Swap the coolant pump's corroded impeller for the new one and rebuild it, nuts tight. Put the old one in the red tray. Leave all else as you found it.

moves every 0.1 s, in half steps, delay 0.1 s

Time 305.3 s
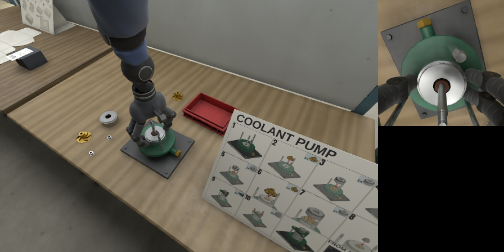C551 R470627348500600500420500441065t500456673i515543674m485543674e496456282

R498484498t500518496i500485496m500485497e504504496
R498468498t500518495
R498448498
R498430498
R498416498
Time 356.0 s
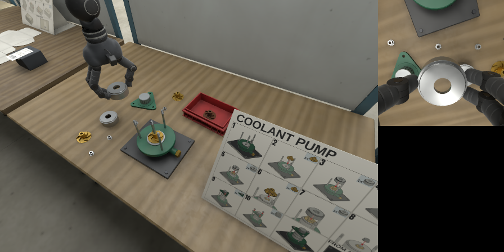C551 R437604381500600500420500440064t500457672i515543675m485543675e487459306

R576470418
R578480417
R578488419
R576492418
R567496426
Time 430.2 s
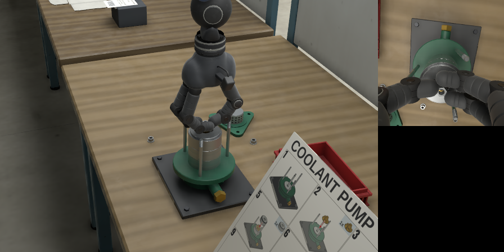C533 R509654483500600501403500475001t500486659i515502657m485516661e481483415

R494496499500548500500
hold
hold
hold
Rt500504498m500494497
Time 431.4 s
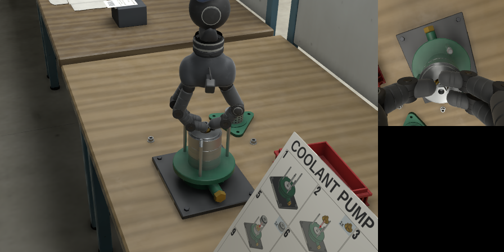C533 R509654483500600501400500503011t500480660i515508658m485520661e481484414

Rt500483510i500531518m500519516
Rt500482517i500526518m500513513
Ri500516512m500504507
Ri500506504m500504504
Rt500498502
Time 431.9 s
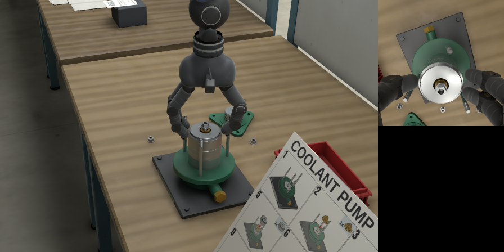C533 R509654483500600501400500503069t500453675i515546677m485544676e481484414

hold
hold
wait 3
R497494499
R497492499
R497490499
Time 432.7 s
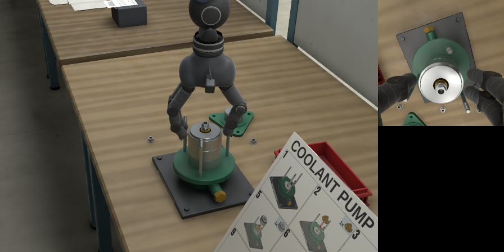C533 R509654483500600501400500503074t500451677i515548678m485548678e481484414

R497488499
R496486501
R494486502
R492486503
R492488503
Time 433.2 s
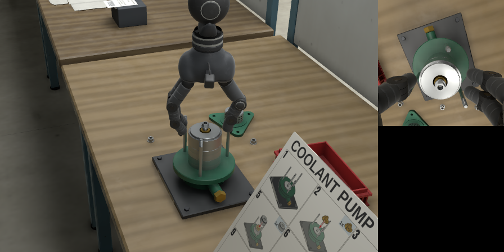C533 R508651483500600501400500503074t500451677i515548678m485548678e480483413

R492490503
R493494504
R493496504
R492498503
R492496503
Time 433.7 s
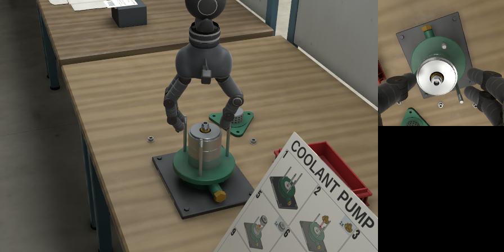C533 R507650484500600501400500503074t500451677i515548678m485548678e480482413

R492496503
R492496503
R491498504
R477498513
R457498529
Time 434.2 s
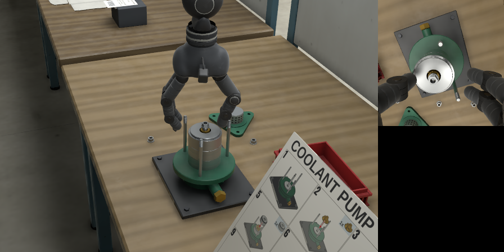C533 R505650485500600501400500503074t500451677i515548678m485548678e480482413

R453498526
R466498506
R484498487
R497498481
R502498477498502501500
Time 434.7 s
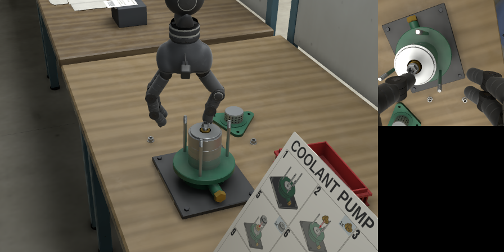C533 R497650488501600501400501502076t500449677i515548678m485548678e480482414

R502498470t500503500
R495500467
R488502474t500507500
R491502479t500509500e502510489
R506502480t500510500
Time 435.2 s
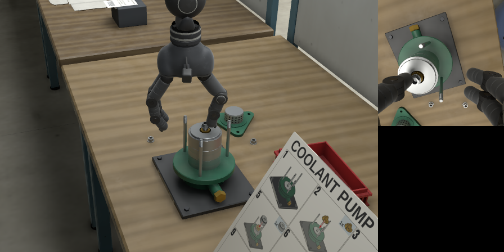C533 R498649483501600500400501503080t500446677i515548678m485548678e478480412

R524500494t500509500
R539498520
R522498541t500498500
R480500546t500496500
R458498530
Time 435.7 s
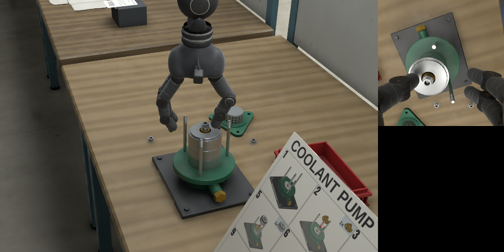C533 R503650486500600500400500503071t500454677i515548678m485548678e480483414

R463496505
R482496488
R498498482
R504500476
R502500470
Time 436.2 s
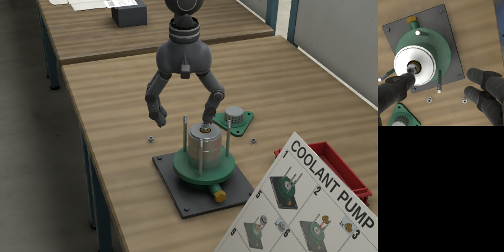C533 R497649488501600500400500502076t500449677i515548678m485548678e480482414

R494500468t500504500
R487500473
R492500477t500509500
R506500480t500511500
R523500495t500510499
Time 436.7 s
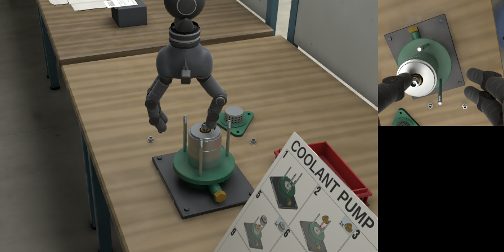C533 R498649482501600500400501503079t500447677i515548678m485548678e478480411

R539500520
R522500538t500498500
R480498546t500496501
R457496533t500496501
R463496505
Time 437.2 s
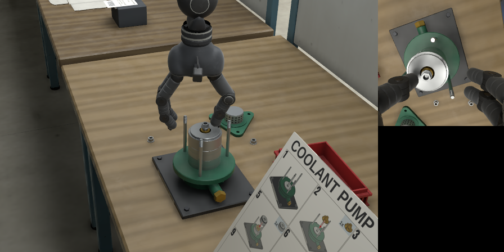C533 R501650487500600500400500503072t500454676i515548678m485548678e480483414

R483496485t500499500
R500498481
R504500476
R502500470
R495500467
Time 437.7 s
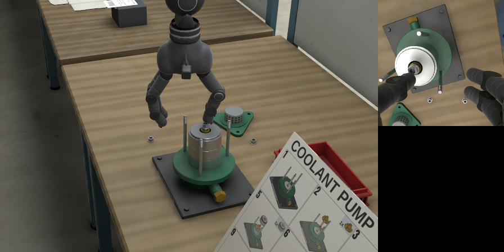C533 R498649488501600501400501502076t500449677i515548678m485548678e480482414

R487502473t500506500
R491502479t500508499
R506502480t500509499
R524500494t500509499
R539498520t500505500
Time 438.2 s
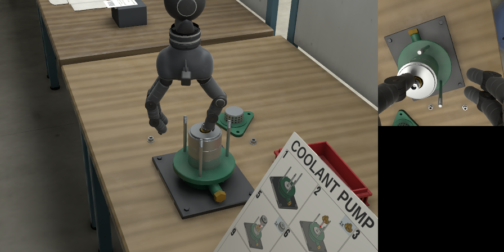C533 R498650481501600500400501503075t500451676i515548678m485548678e478480411

R534498530t500499501
R518498520t500497501
hold
Rt500498500
hold
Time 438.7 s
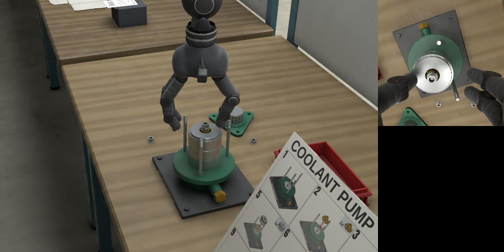C533 R505650485500600500400500503073t500452677i515548678m485548678e480482414

hold
R473500518
R452502532
R455502520e513516506
R475500495
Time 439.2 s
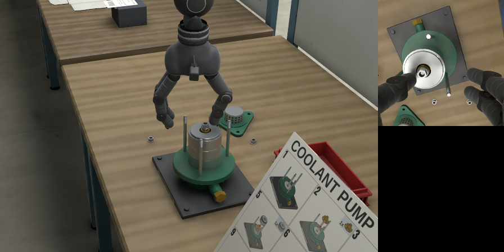C533 R500650488500600500400500503074t500451677i515548678m485548678e481483415

R493496483
R500496478
R501498473t500504500
R496498469
R489500472t500508500
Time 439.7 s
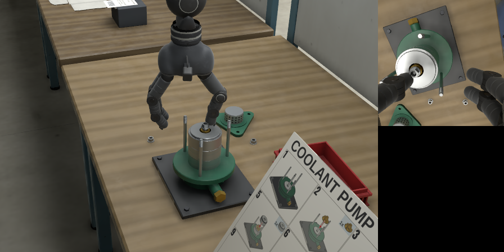C533 R498650486501600500400501502080t500445677i515548678m485548678e479482412

R486500478t500511500
R500500481t500512500
R515498486t500513499
R532498508t500509499
R535498532t500501500
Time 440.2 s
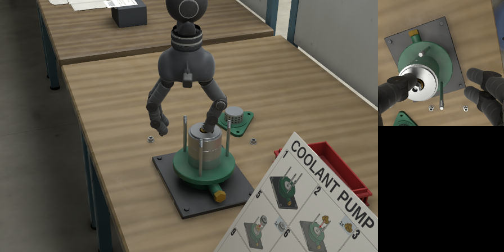C533 R499650481500600500400500503071t500454677i515548678m485548678e478481410

R504500546t500496500
R465498542t500494500
R456496517t500496500
R473496491
R492496481
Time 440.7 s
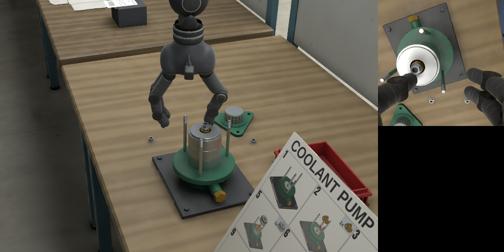C533 R498650489500600500400500503075t500450676i515548678m485548678e481483414

R501498480
R501500473
R498500468t500504500
R492500469
R487500477t500510500
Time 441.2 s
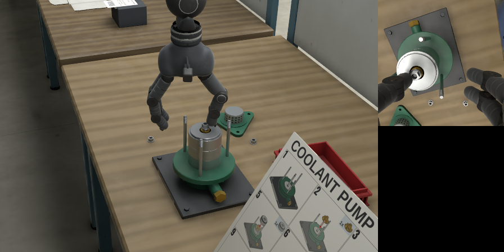C533 R498650484501600500400501502081t500445676i515548678m485548678e479481412

R498500479t500511500
R513500484t500511500
R532500508t500508500
R534498530t500501500
R502498544t500497500
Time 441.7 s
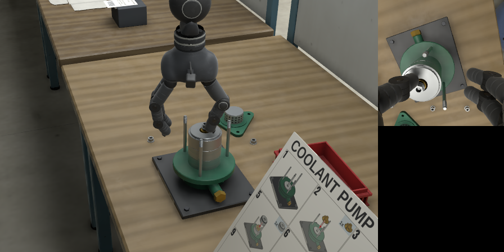C533 R501650481500600500400500503070t500455677i515548678m485548678e478481411

R465498542t500495500
R457498519
R474496493
R492496481
R500498478t500502500
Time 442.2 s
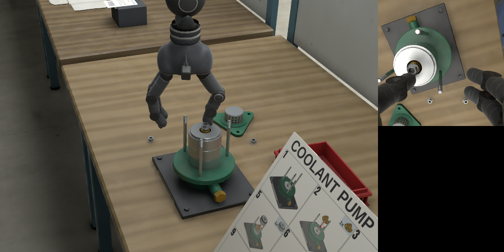C533 R497650488500600500400500503076t500449677i515548678m485548678e480483414

R501500473t500503500
R498500468t500504500
R490500471t500507500
R487498477t500510500
R498498479t500512500
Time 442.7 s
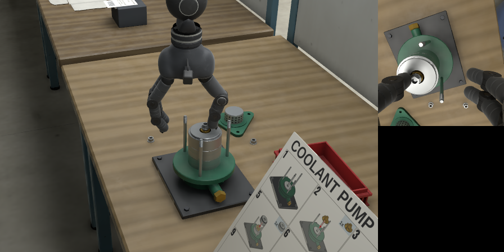C533 R498650484501600500400501502081t500444677i515548678m485548678e479481412

R513498484t500512499
R532498508t500509499
R535498532t500501500e525526520
R502500544t500496500
R465498542t500495500
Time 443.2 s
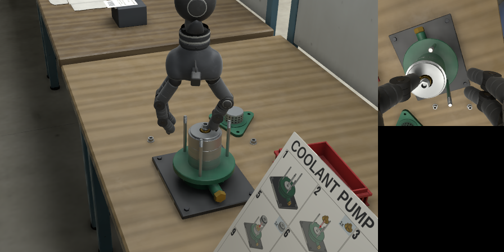C533 R503650484500600500400500503069t500457676i515548678m485548678e480482413

R456496517t500496500
R472496494
R492496481
R503498479
R503500472t500503500
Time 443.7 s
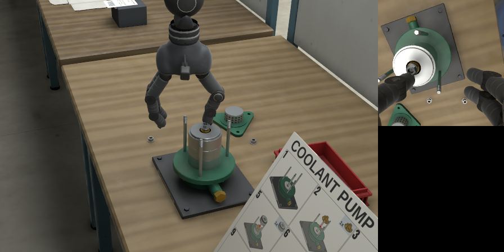C533 R497650488500600500400500502076t500449676i515548678m485548678e481483414

R498502468
R490502471t500506500
R487500477t500509500
R497500481t500511500
R513500484t500511500
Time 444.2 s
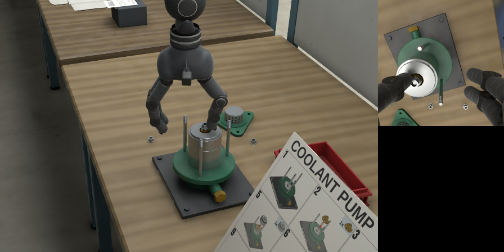C533 R498650482501600500400501503080t500445676i515548678m485548678e478481411

R532500508t500509500
R537498531t500502500
R502498544t500497500
R465498542t500495500
R456496517
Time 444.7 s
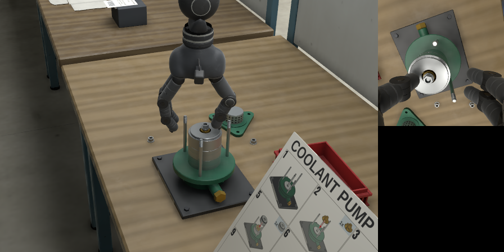C533 R503651486500600500400500503070t500455677i515548678m485547678e481483414

R472496494
R492496481
R500498478
R501500473
R498500468t500504500
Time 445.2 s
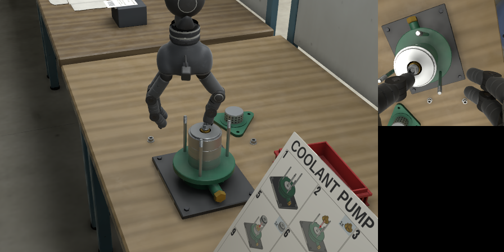C533 R498650488500600501400500502077t500448677i515548678m485547678e480483414

R492500469
R487500477t500509500
R498500479t500511500
R513500484t500512500
R530500506
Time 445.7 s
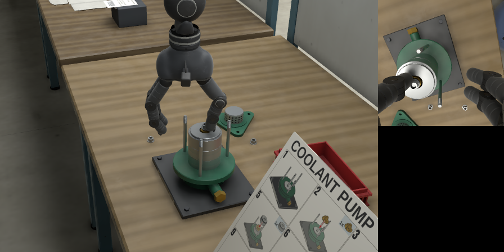C533 R498650481501600500400501503074t500451677i515548678m485547678e478481411

R539498527t500501500
R529498526t500496500
hold
hold
Rt500498500
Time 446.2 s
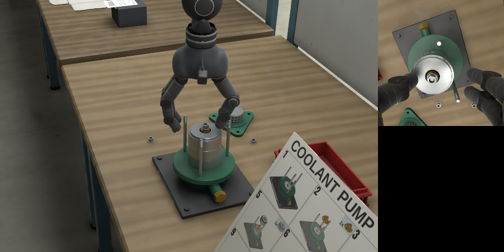C533 R505651485500600500400500503072t500453677i515548678m485547678e480483414

hold
hold
R473500518
R452500532
R454498518
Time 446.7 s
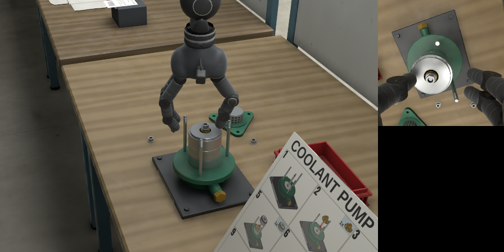C533 R503651486500600500400500503074t500451677i515548678m485547678e481483414

R473496496
R492496484
R500498478t500503500
R503498472
R498500468t500505500
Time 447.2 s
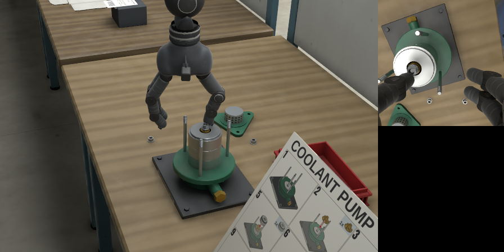C533 R498651488500600501400500502078t500447677i515548678m485547678e480483414

R490500471t500508500
R486500478t500511499
R498498482t500512499
R515498486t500513499e503510491
R533498507
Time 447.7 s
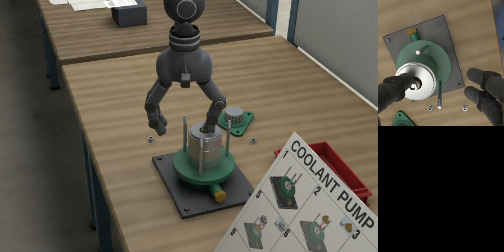C533 R498651481500600500400500503073t500452676i515548678m485547678e478481410

R537498531t500501500
R504498546t500496501
R465498542t500494501
R456498517
R472496494
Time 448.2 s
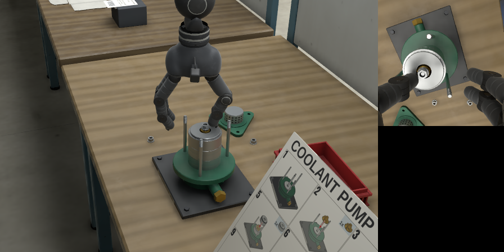C533 R500651488500600500400500503072t500453677i515548678m485547678e481484415

R491496482
R500498478
R501500473t500504500
R498500468t500505499
R490500471
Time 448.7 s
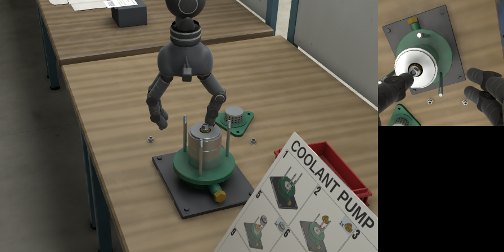C533 R498651487501600500400501502079t500446677i515548678m485547678e480483413

R487498477t500510499
R498498479t500512500
R513500484t500513500
R530500506
R536500529t500502500
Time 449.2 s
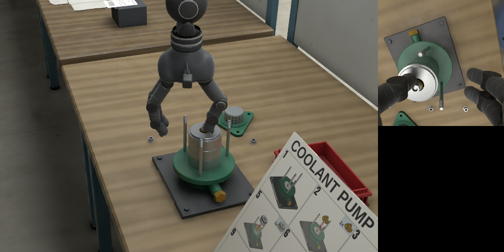C533 R499651481500600500400500503071t500454676i515548678m485547678e478481410

R504498543t500496500
R465498542t500495500
R457496519t500496500
R472496494t500498500
R491496482t500499500
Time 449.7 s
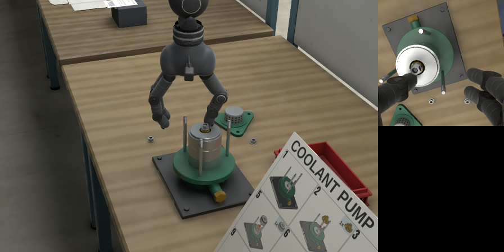C533 R498651489500600500400500503073t500452676i515548678m485547678e481484415

R500498478
R503500472
R498500468t500504500
R490500471
R487500477t500510500
